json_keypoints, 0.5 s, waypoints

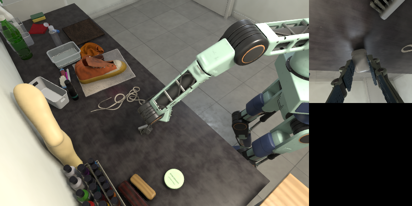R 564 94 804, -11 -60 -80, 99 -17 -1, 33. Camera 503 661 1606, 11 -60 -79, -99 -14 -4
{"arm": {"points": [576.6, 165.4, 899.1, 537.8, 98.3, 803.8, 589.7, 89.5, 803.4]}}

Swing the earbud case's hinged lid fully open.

{"arm": {"points": [580.6, 191.0, 875.4, 542.2, 108.3, 793.8, 589.5, 100.5, 793.6]}}
